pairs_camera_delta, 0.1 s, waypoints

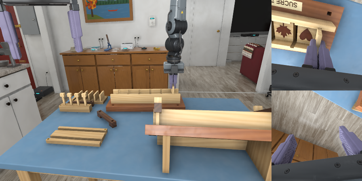R -161 -79 317, 5 93 37, 89 -21 41, 94. L 192 -25 880, 4 93 37, 99 -1 -10, 7. Base. Camera 1263, -5 -93 -37

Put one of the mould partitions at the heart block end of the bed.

R: position x=+0 y=+1 z=+0 | L: position x=+1 y=+20 z=+7 rotation rx=+0.5 ry=+0.1 rz=-0.2 grip=-6 | base forward=+0 left=+0 turn_left=+0.0
